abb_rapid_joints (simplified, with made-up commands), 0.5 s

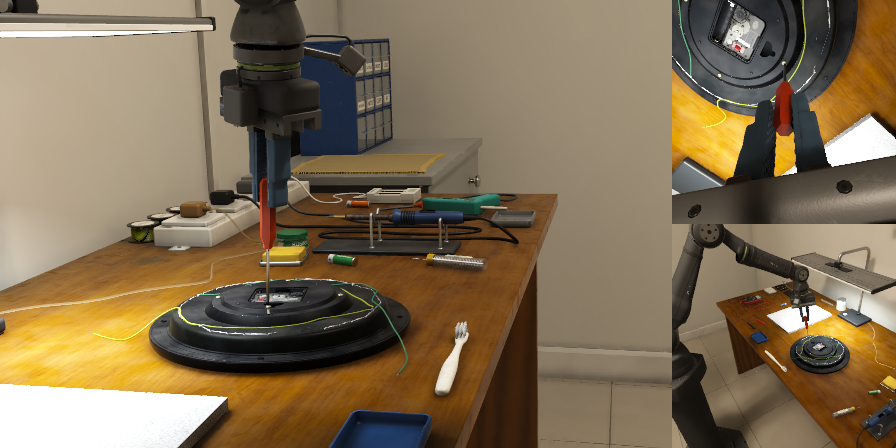R joints -38 40 77 -8 56 -59, 521 357 177, 15 -2 -99, -97 -19 -15, 15. Camera -368 753 326, 87 -46 -19, -48 -88 -5
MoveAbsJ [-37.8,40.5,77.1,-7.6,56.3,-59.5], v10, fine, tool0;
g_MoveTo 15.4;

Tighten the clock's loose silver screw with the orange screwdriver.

MoveAbsJ [-37.8,40.6,76.6,-7.8,56.6,-88.4], v10, fine, tool0;
g_MoveTo 6.6;
